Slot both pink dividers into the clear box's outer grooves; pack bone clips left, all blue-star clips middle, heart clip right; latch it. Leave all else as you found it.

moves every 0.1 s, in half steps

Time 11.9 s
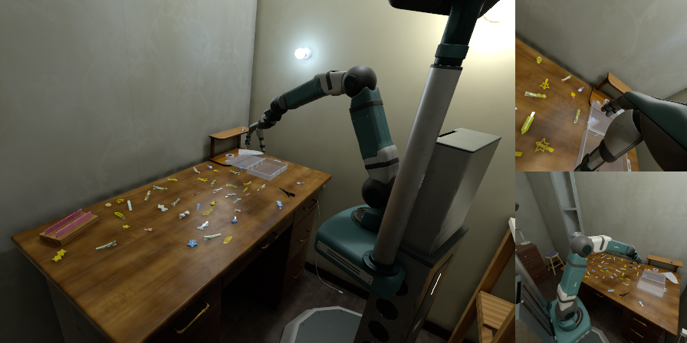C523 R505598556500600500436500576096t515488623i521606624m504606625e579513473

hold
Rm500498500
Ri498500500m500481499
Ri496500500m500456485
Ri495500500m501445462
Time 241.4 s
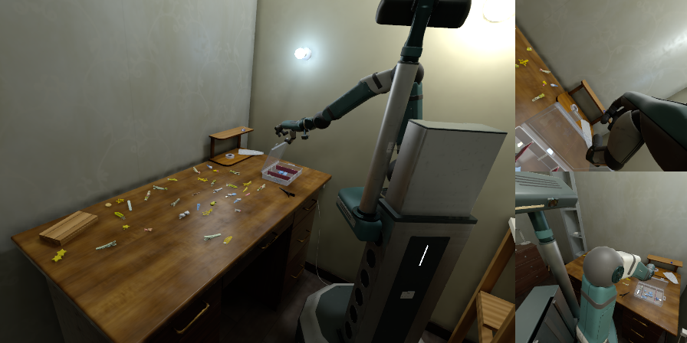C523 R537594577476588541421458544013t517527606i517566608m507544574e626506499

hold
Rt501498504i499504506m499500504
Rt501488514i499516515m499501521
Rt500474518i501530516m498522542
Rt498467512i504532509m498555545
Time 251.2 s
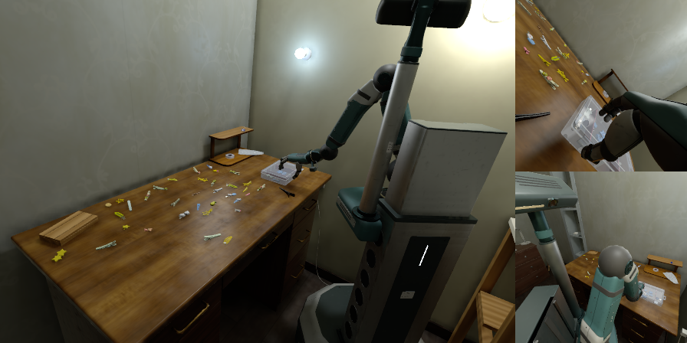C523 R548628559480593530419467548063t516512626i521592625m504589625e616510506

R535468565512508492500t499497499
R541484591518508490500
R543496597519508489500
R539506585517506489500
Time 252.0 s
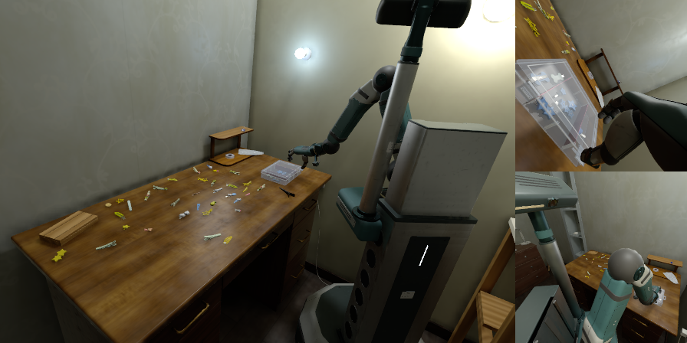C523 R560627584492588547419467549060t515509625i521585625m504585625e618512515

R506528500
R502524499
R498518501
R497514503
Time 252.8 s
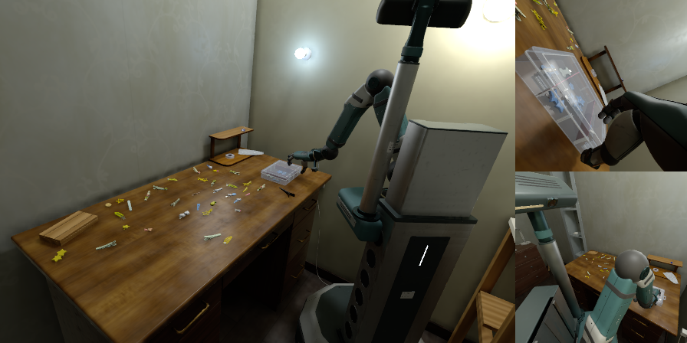C523 R560633585492588547419466549061t515508624i520585625m504585625e614515520

R498516501t500501500i501499501
Ri502497501
hold
Ri502497501
Rt501506500i502495501m500498500
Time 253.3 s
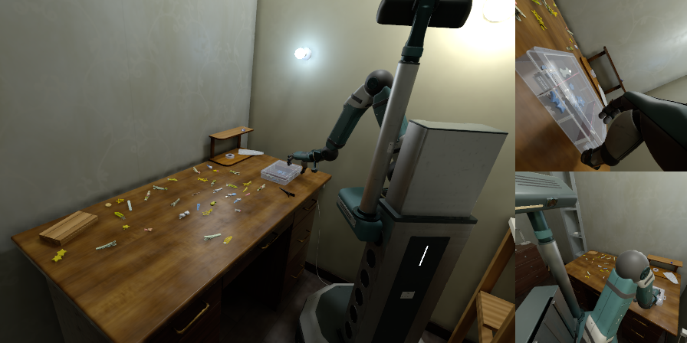C523 R560633585491587548420465548062t514508624i519586625m504585625e613516520

Rt501508500
Rt503515500
Ri502494500
Rt502510500i501492500
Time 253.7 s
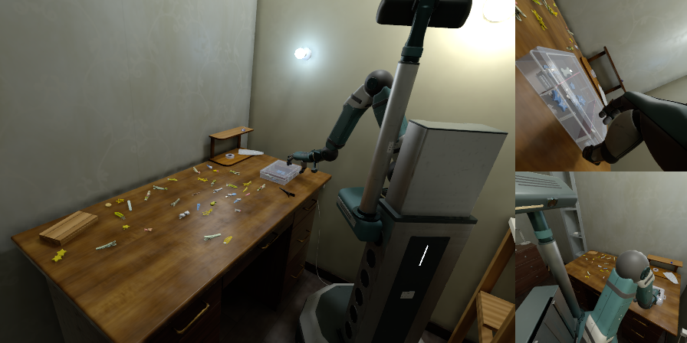C523 R559633585491587548420465548056t515516625i520590625m504583625e613516520

Rt501504500i501490500
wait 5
Rt500502500i501495500
Rt500501500i500501500
Rt500498500i500502500m500502500
Rt500495500i500504500m500505500
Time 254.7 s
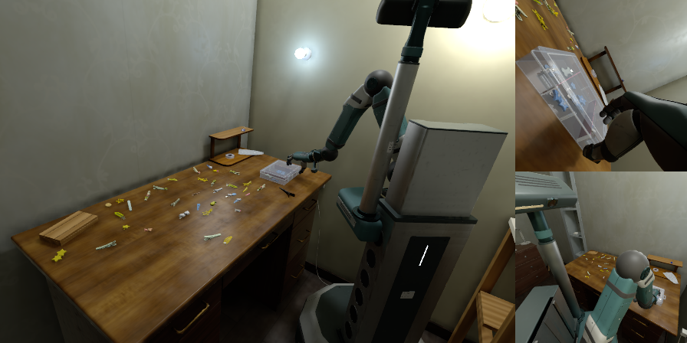C523 R559633585491587548420465548058t515515625i519592625m504584625e613516520

R504502502t500484500i501510500m500511500
R506492500496500495500m500513500
R507476499t500489499i502509500
R509460495500500497500i501500500m500502500
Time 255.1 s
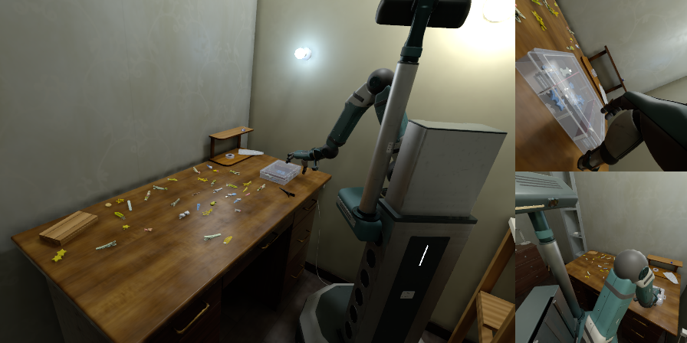C523 R561631584493588547419468549085t515500625i520603625m504597625e615514518

R511438491i501494500m500498500
R512420487i500492501
R513412481i500495500
R512418480498500501500
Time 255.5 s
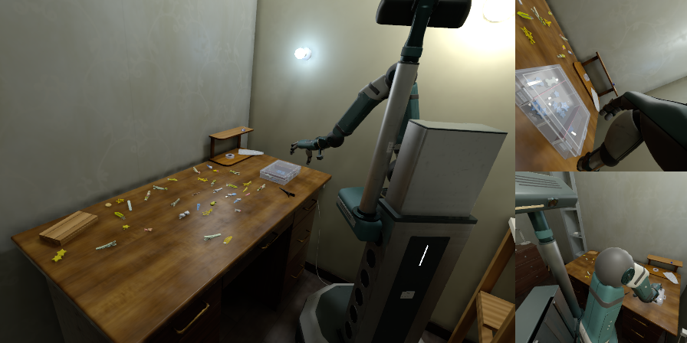C523 R563615581493588547419468548080t515499624i521595625m504595625e625507506

R508436485
R507456489
R503476495
hold
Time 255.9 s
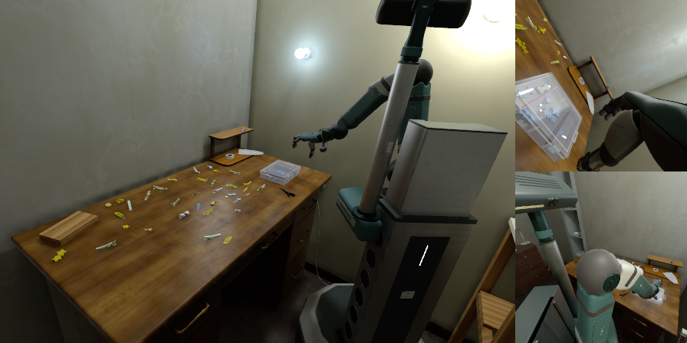C523 R564607579492588546419467549080t515499624i521594625m504595625e632504497

hold
hold
R500500500501500502500
hold
hold
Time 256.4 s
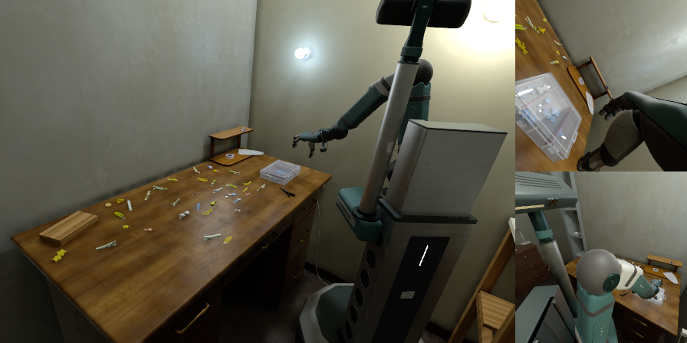C523 R564607579492588547419467549080t515499624i521594625m504595625e632504497

hold
hold
hold
hold
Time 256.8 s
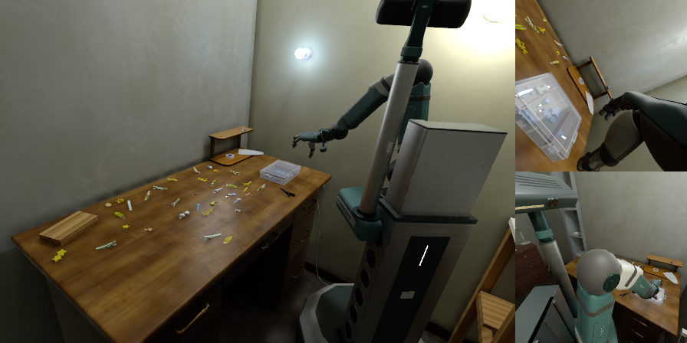C523 R564607579492588547419467549080t515499624i521594625m504595625e632504497

hold
hold
hold
hold
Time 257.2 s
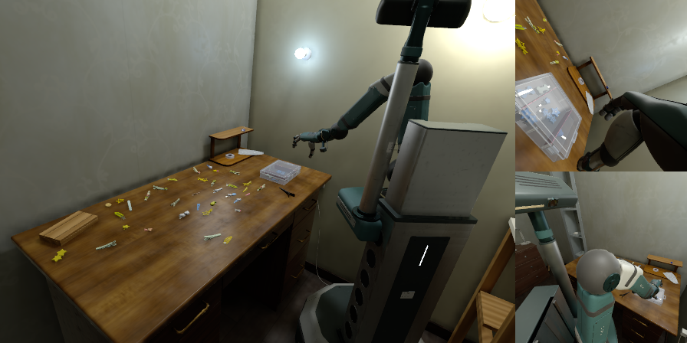C523 R564607579492588547419467549080t515499624i521594625m504595625e632504497

done
